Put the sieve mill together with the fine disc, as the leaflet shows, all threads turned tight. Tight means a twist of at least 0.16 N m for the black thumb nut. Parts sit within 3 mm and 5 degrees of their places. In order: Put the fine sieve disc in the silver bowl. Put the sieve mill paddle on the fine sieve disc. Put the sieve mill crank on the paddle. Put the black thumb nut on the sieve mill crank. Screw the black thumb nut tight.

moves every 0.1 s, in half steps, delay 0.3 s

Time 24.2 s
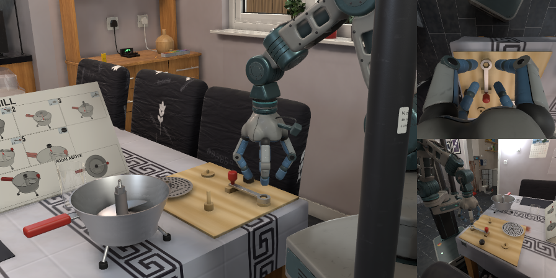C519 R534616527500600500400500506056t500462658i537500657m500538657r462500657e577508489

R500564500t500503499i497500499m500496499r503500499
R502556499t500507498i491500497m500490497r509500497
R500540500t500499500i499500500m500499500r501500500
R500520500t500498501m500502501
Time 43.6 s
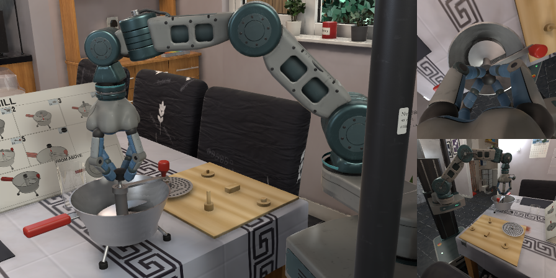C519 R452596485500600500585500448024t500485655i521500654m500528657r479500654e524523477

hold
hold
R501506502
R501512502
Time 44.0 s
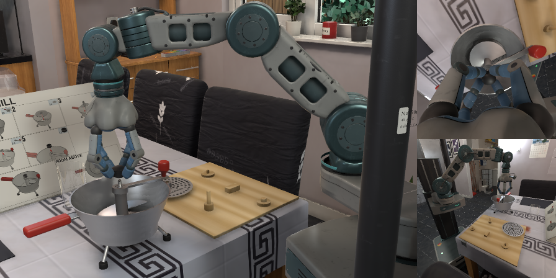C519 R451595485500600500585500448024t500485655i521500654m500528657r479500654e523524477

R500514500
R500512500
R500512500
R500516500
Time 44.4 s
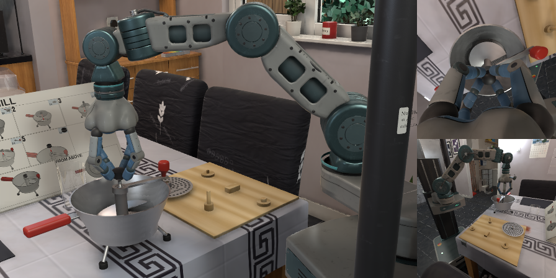C519 R451596485500600500585500448024t500485655i521500654m500528657r479500654e523524477

hold
R500516500
hold
hold
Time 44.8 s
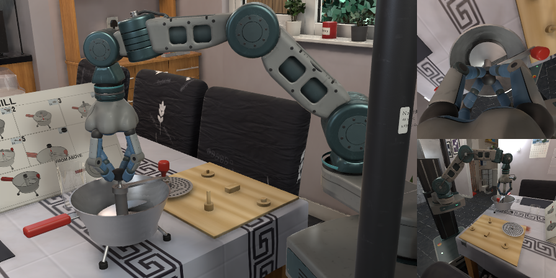C519 R451597485499600500585500448024t500485655i521500654m500528657r479500654e522524477

R500510500
R500504500
R500500500
R501498497
hold
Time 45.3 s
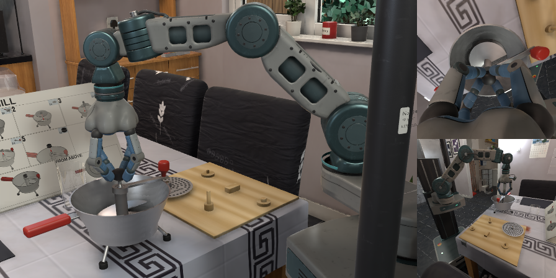C519 R451596485500600500585500448024t500485655i521500654m500528657r479500654e522524477

hold
R500500500
R498502501
R498502501
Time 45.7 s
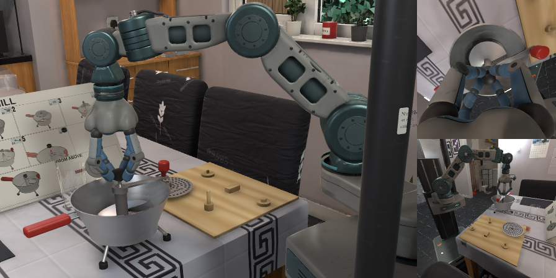C519 R451596485500600500585500448024t500485655i521500654m500528657r479500654e523524477

R499502503
hold
R502502504
R503502501
hold
R502504499
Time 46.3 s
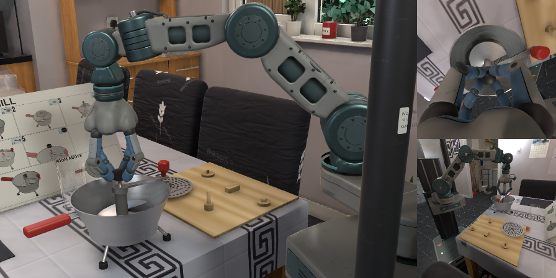C519 R451596485500600500585500448024t500485655i521500654m500528657r479500654e522524477

hold
R500504500
R498502501
hold
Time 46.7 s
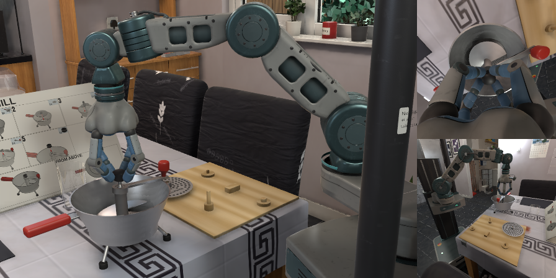C519 R451597485500600500585500448024t500485655i521500654m500528657r479500654e523524477

hold
R500502500
R500506500
R500508500
R501506502500502500500
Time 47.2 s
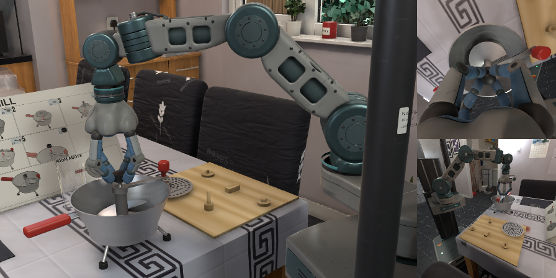C519 R451597485500600500585500448024t500485655i521500654m500528657r479500654e522524477

R501502502500514500500
R502500504500532500500
R504500503500552500500
R504500504501570502500e504502503
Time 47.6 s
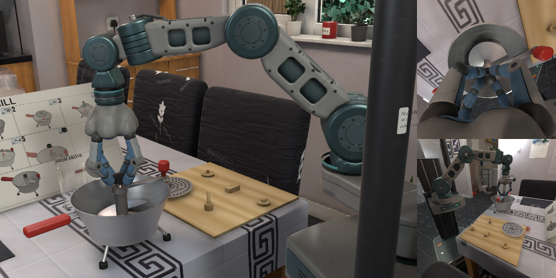C519 R451599485500600500584500446024t500485655i521500655m500528657r479500654e522524477

R504500504503584501500
R506500504502594499500
R506500504500598500500
R507500501500598500500
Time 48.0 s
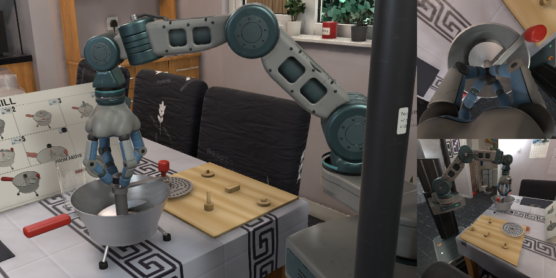C519 R452599485500600499561499421024t500485655i521500655m500528657r479500654e523524477

R507500501502598499500
R506500499502598499500
R506500499502598499500
R505500497500598500500
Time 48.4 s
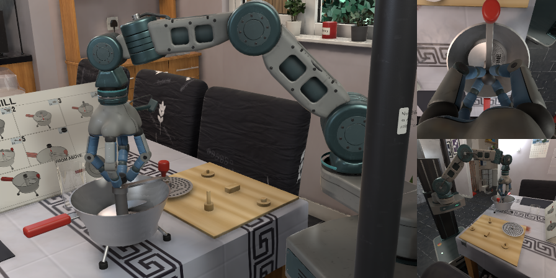C519 R453599486500600499495499400024t500485655i521500655m500528657r479500655e524523477

R505500497500600500500
R504500496502600499500
R504500496501598497500
R502500495499598498500e499500498
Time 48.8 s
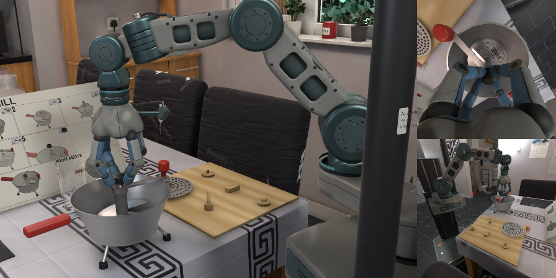C519 R454599485499600499424499435024t500485655i521500655m500528657r479500654e524521476

R502500495499598498500
R500500496499598498500
R500502496499600498500
R498500496500600500500
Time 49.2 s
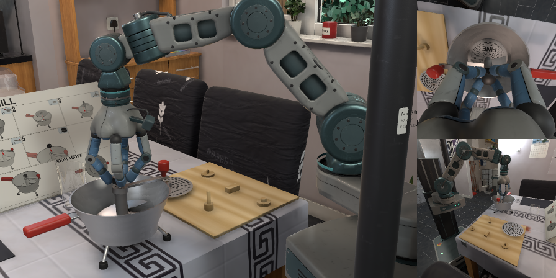C519 R454599484500600500400500494024t500485655i521500655m500528657r479500654e525520475

R498500496500598500500
R496502497499598498500
R496502497499598498500
R495500498499598498500
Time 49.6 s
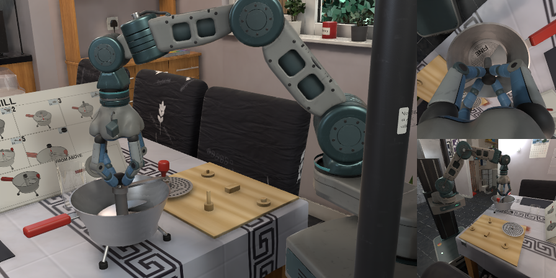C519 R454599483499600500422499562024t500485655i522500655m500528657r479500654e524519474

R496500500498600501500e495504503
R496502500498600501500
R496500502500598500500
R495502503500598500500
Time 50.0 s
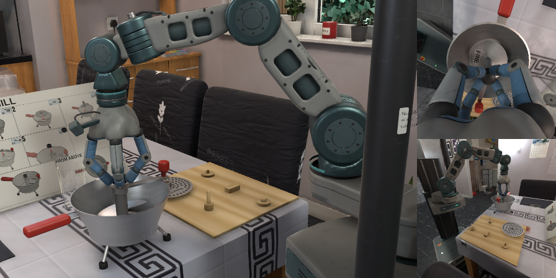C519 R453599482500600500492500600024t500485655i521500655m500528657r479500654e523518473

R496502504498598501500
R497500504498596501500
R498500505500584500500
R500502504501566502500
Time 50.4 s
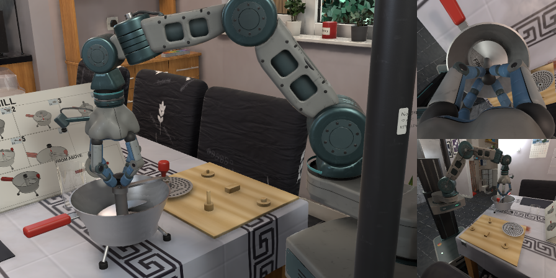C519 R452599483500600501560499580024t500485655i521500655m500528657r479500654e521518472

R499500503501538502500t500518489i475500485m501468482
hold
hold
hold
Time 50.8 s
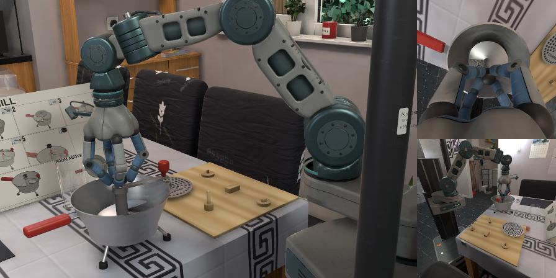C519 R451599483500600500592499539024t500485655i521500655m500528657r479500654e520517472

R501500502t500509495i487500494m500483493r513500494
R503500501t500501500i499500500m500501500r501500500
R504500503498498501500t500498500i502500500m500502500r498500500
R506500504t500496500i504500500m500504500r496500500
R506500504500496500500t500488500i509500500m500507500r491500500
R507500501500492500500t500486500i512500501m500506500r489500501
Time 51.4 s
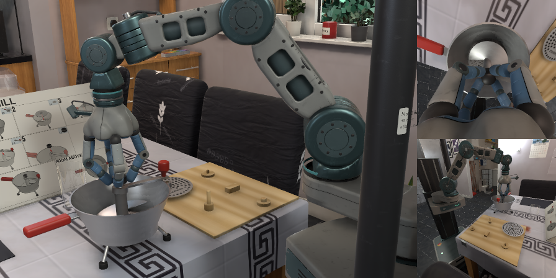C519 R451599484500600501594499534026t500484656i522500655m500529657r478500655e520517471

R505498502500486500500t500486501i507500502m500501500r491500502
R503498501500476500500t500495501i501500502m500497500r498500502
R503498501500460500500
R502500499500440500500
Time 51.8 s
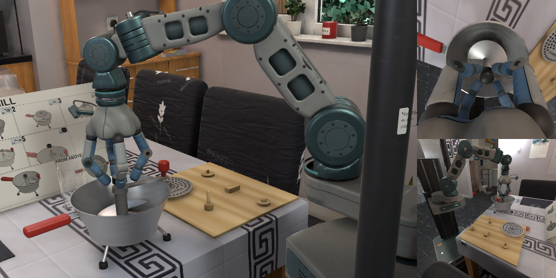C519 R452599484500600500593500537043t500473656i530500656m500535657r470500655e521517472

R500500500500414500500i499500500
R500500500500394500500i501500500
R500500500500386500500i501500500
R500500500498384501500e504510512
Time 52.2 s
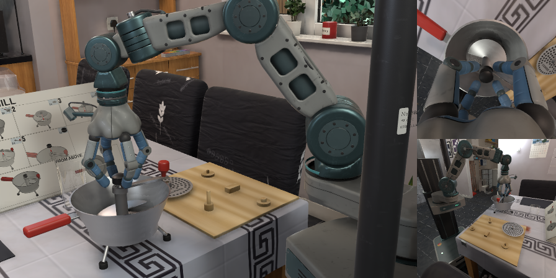C519 R453599484500600500578500562046t500467657i532500657m500532657r468500657e522517472

R500500500498382501500
R501500502500384500500
R500500500500384500500
R499500498500382500500
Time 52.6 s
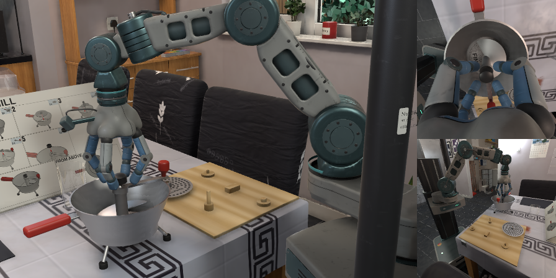C519 R453599484500600500519500598045t500468657i532500657m500532657r468500657e522518474

R500500500500382500500
R500500500500384500500
R500500500500384500500
R500500500500384500500
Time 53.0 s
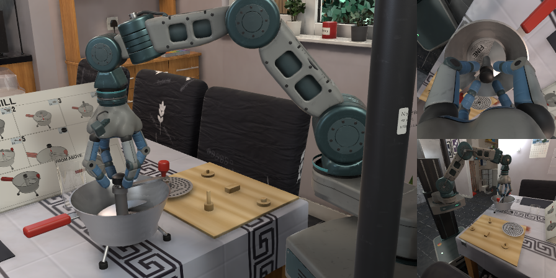C519 R453599484500600500429500571045t500468657i532500657m500532657r468500657e523519475

R501500502500384500500
R500500500500382500500e503510505
R500498500500382500500
R502500499500384500500
